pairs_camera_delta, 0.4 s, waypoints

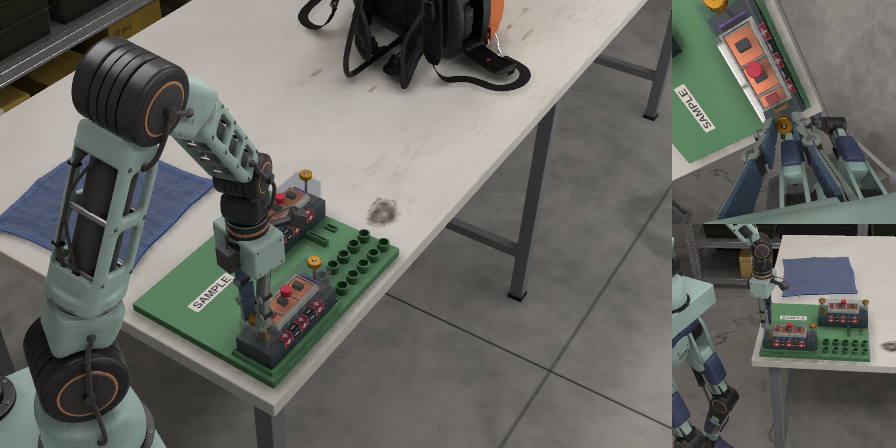R -127 141 1479, 1 75 66, 70 47 -54, 23. Base. Camera 2066, 0 -75 -66

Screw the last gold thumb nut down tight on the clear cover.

rotation rx=+0.1 ry=+20.2 rz=+17.7 grip=-9 | base forward=+0 left=+0 turn_left=+0.0
